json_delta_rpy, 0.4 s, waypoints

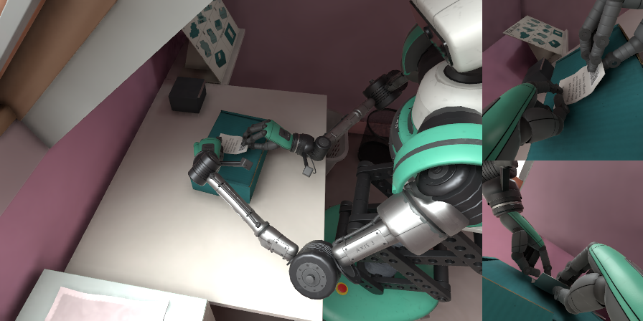R 513 7 814, 87 17 -47, 47 2 88, 0, tips 16 40 123, 21 50 126, 5 51 124, -12 47 121, -27 49 109. L 587 76 779, 10 -24 -97, -37 89 -26, 0, tips 32 -78 95, 28 -113 120, 5 -40 64, -10 -37 59, -22 -37 54. Base. Camera 299 611 1539, 22 -58 -78, -94 -34 -2

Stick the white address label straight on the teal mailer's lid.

{"right": {"position": {"x": 0.9, "y": -0.6, "z": -0.3}, "thumb": {"thumb_x": 1.4, "thumb_y": 15.0, "thumb_z": -6.0}, "index": {"index_x": -1.0, "index_y": -10.9, "index_z": -4.2}, "middle": {"middle_x": 0.1, "middle_y": -4.9, "middle_z": -2.5}, "ring": {"ring_x": 0.0, "ring_y": -0.1, "ring_z": 0.0}, "little": {"little_x": 0.1, "little_y": 0.0, "little_z": 0.0}}, "left": {"position": {"x": -16.4, "y": -1.1, "z": -3.3}, "rotation": {"roll": 1.1, "pitch": 0.4, "yaw": -0.1}, "thumb": {"thumb_x": -0.1, "thumb_y": -0.1, "thumb_z": 0.0}, "index": {"index_x": 0.0, "index_y": 6.0, "index_z": 3.0}, "middle": {"middle_x": 0.1, "middle_y": 0.9, "middle_z": 0.8}, "ring": {"ring_x": 0.0, "ring_y": -0.1, "ring_z": -0.1}, "little": {"little_x": 0.1, "little_y": 0.0, "little_z": -0.1}}, "base": {"forward": 0.1, "left": -0.1, "turn_left": 0.0}}
